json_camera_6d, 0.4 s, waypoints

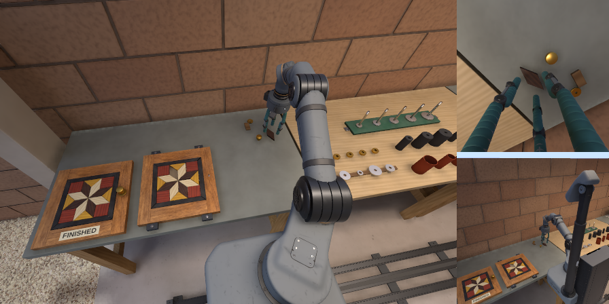R 213 -117 1003, -2 59 80, -96 22 -19, 57. Base. Head -10 52. Camera 767, 0 -62 -79
{"arm": {"position": [0.213, -0.117, 1.003], "rotation": [0.293, 0.772, -0.565, -0.956, 0.225, -0.189], "gripper": 0.057}, "base": [0.000, 0.000, 0.000], "head": [-0.173, 0.908]}

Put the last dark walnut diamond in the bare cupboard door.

{"arm": {"position": [0.216, -0.099, 1.024], "rotation": [0.323, 0.746, -0.582, -0.946, 0.254, -0.199], "gripper": 0.057}, "base": [0.000, 0.000, 0.000], "head": [-0.175, 0.907]}
